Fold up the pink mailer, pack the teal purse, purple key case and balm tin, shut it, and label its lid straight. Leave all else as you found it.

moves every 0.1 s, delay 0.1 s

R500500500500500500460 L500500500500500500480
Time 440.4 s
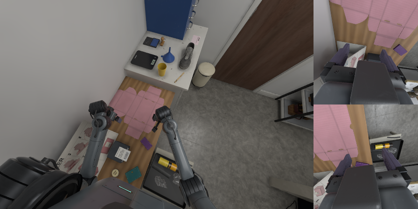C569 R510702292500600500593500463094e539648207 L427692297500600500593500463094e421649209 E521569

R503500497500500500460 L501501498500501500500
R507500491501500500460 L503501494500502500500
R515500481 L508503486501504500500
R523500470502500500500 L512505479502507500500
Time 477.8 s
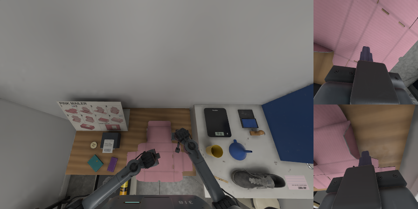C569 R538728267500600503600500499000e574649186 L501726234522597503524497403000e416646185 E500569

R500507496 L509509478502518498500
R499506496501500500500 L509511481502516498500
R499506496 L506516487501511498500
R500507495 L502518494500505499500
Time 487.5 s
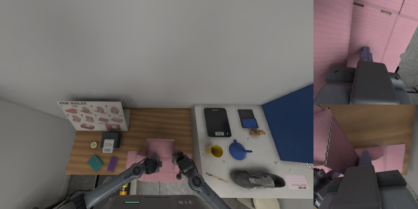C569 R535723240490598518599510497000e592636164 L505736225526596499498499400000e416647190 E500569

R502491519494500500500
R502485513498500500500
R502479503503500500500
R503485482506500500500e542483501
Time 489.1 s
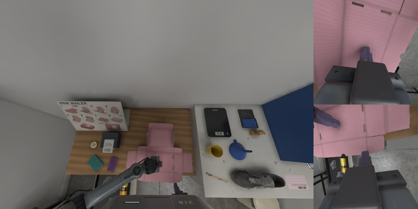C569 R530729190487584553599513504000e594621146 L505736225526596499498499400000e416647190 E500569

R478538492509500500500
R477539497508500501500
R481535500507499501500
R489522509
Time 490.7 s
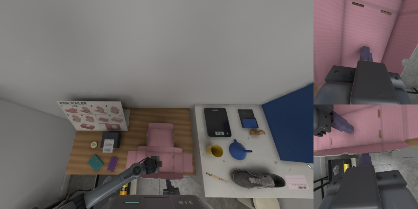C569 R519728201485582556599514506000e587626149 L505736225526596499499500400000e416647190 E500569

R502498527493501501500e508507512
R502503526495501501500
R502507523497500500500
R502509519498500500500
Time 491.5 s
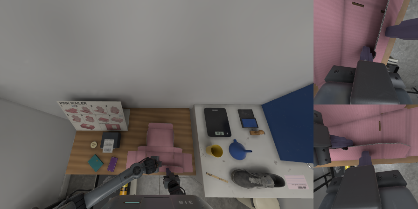C569 R520730213485587546599516503000e590631155 L505736225526596499499500400000e416647190 E500569

R501489484490500500500
R509491475491500500500
R517497473495500500500
R514500482497500500500
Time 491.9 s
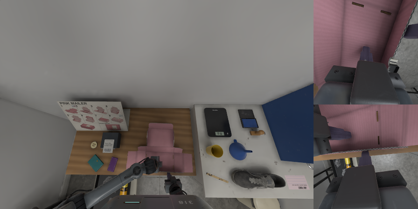C569 R523727203484592535599516502000e595625152 L505736225526596499499499400000e416647190 E500569

hold
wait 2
R501500501
R501501501
hold
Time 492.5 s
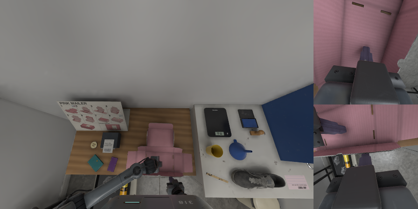C569 R524727202484593534599516501000e596625151 L505736225526596499499499400000e416647190 E500569

hold
hold
R506504497498500499500
R513508492496501497500
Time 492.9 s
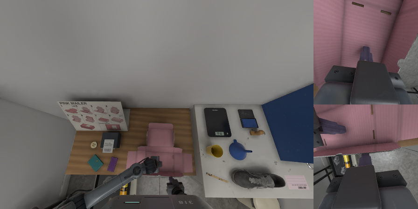C569 R525728201485593533599516501000e596625151 L505736225526596499499499400000e416647190 E500569

R525512487494501496500
R535515487492501496500
R540513498495501497500
R534509512e524495514
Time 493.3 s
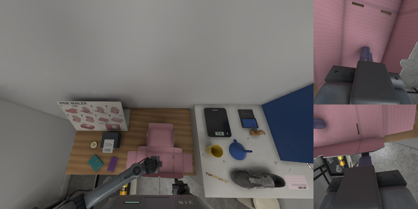C569 R538733197491596525599510498000e602622153 L505736225526596499499499400000e416647190 E500569

R521503526
R508498536
R496496538
R489497536
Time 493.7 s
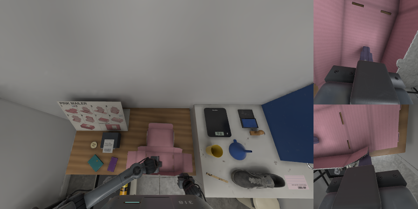C569 R543734210491596525599510498000e606624159 L505736225526596499499499400000e416647190 E500569

R480497530
R472498522
R469499510
R470500498
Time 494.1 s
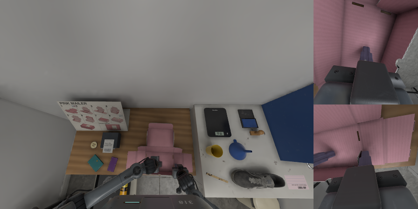C569 R532733220491596525599510498000e597632162 L505736225526596499499499400000e416647190 E500569

R474503488
R479506483
R489504487
hold
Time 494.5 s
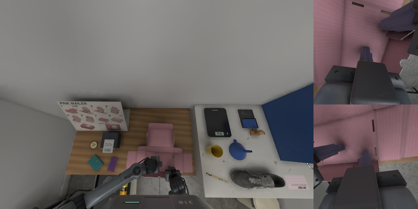C569 R523734214491596525599510498000e590634160 L505736225526596499499499400000e416647190 E500569

R501500501
R501500502
R503498507
R506494515501500500500
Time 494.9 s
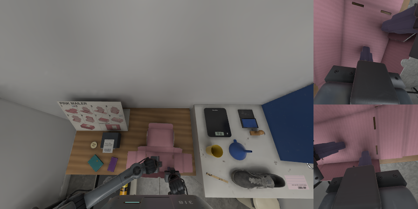C569 R523734215491596525599510498000e590634160 L505736225526596499499499400000e416647190 E500569

R511488526503500500500e512501509
R517483533504500500500
R524476533
R529472529
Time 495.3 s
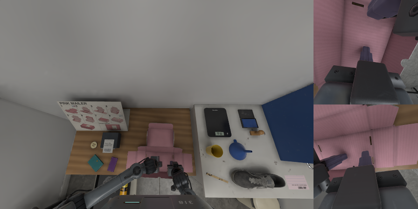C569 R530726228491595529599510498000e597633164 L505736225526596499499499400000e416647190 E500569

R529476531498500500500
R525483537496500500500
R520491545494500500500e486510502
R518500547493500500500e456522497
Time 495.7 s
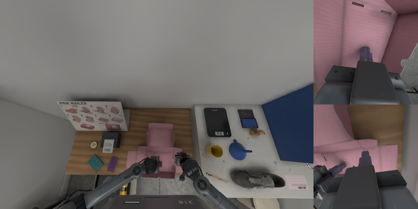C569 R541718244491597524599510498000e601633166 L505736225526597499499499400000e416647190 E500569

R515511539493500500500
R511522529495500500500
R506535517497499500500
R503542504
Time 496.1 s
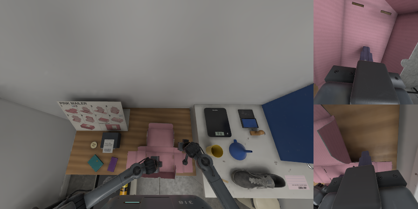C569 R546728257490598516599510497000e585642171 L505736225526596499499499400000e416647190 E500569

R502528484501500500500
R501507467503500500500
R499497460504500500500
R496495460506500500500
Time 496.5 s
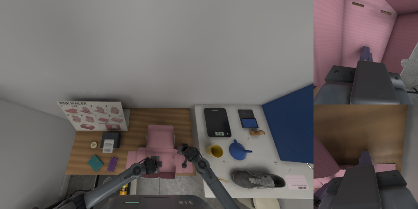C569 R546734246490598519599510497000e591637166 L505736225526596499499499400000e416647190 E500569

R490494464508500500500
R484492468508500499500
R476491477505500499500
R470492486503500500500
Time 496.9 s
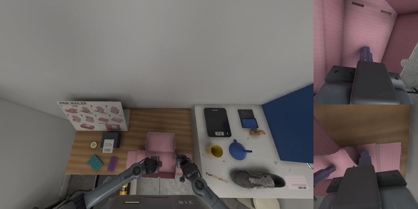C569 R539731232491595528599510498000e594631159 L505736225526596499499499400000e416647190 E500569

R469496498
R472501507500500500500
R475506516498500500500
R481510519497500500500
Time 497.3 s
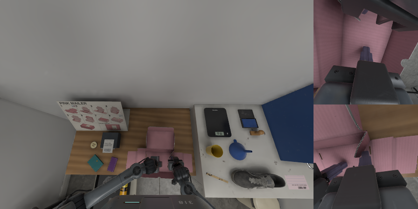C569 R526731234491596528599510498000e585637161 L505736225526596499499500400000e416647190 E500569

R490507513
R498503505499500500500
hold
hold
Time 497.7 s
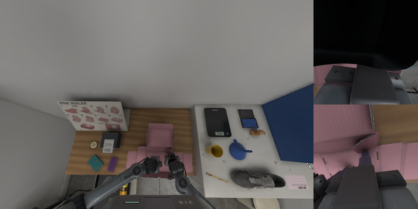C569 R523733237491596526599510498000e581639164 L505736225526596499499499400000e416647190 E500569

hold
hold
R501500494500499501500
R501500487499499502500 L498511502
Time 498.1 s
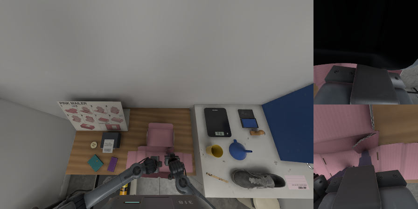C569 R523733236490596526599511499000e582639163 L505736225526596499499499400000e416647190 E500569

R501500476498500502500 L495506502502500501500
R498500471498499503500 L489498501503500502500
R485501477498499503500 L478484498504500503500
R476503489 L471470495505500503500
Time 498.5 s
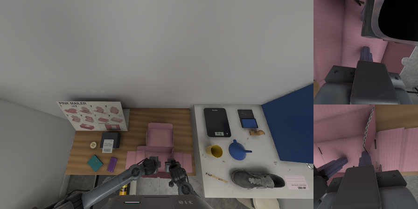C569 R521733225486596523599515499000e583635158 L501732224524597503498503400000e410645190 E500569

R481506497 L464467491507500504500
R494509499 L462470486507500504500
R501510500 L465478477507500503500
R501510500 L466486469507500504500
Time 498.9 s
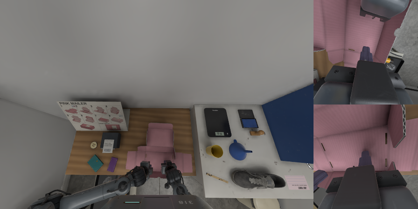C569 R516736224486596523599515499000e579637159 L485720218519597513498513401000e392636195 E500569

R501510500 L466494462506500505500
R501510500500500500500 L468501459506500504500
L472510464506501504500
L478520473505501504500
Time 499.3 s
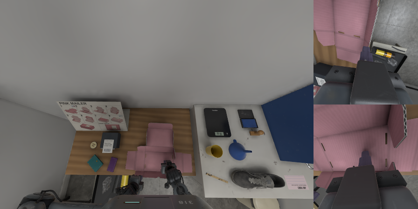C569 R516736225485596523599516499000e579637159 L471720201513597521496522403000e387633194 E500569

L487534487
L493543500
L496528518
L498507530
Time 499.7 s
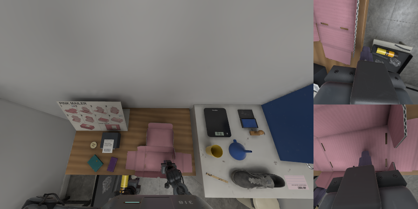C569 R516736225485596523599516499000e579637159 L468734201511596524495525403000e389635194 E500569

L500497535
L504496535
L511496532
L517497528
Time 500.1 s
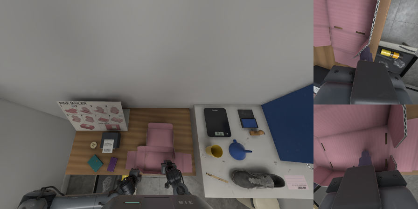C569 R516736225485596523599516499000e579637159 L470733216511597523495524403000e388635199 E500569

L524498521
L529498512
L529499501e522514505
L525501491e522513503
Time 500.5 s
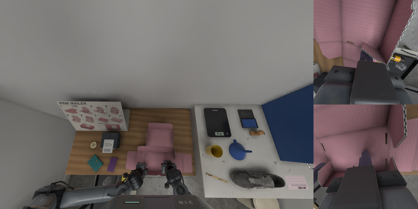C569 R516736224485596523599516499000e579637159 L482733221511597523495524403000e397640202 E500569

L520503484e520510499
L514505480
L507504486
hold
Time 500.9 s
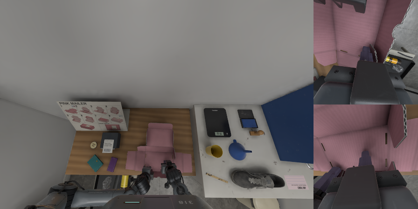C569 R516736225485596523599516499000e579637159 L488734214511597523495524403000e404644201 E500569

hold
L499500501
L498498506501500500500
L496494514502500500500
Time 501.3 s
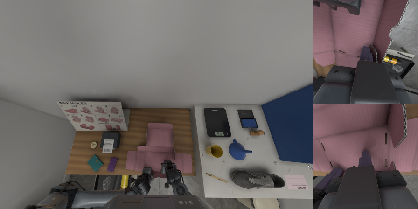C569 R516736225485596523599516499000e579637159 L488734215512596524495525403000e403644201 E500569

L493489527503500500500
L489483536503500500500
L481476536502500500500
L474472531
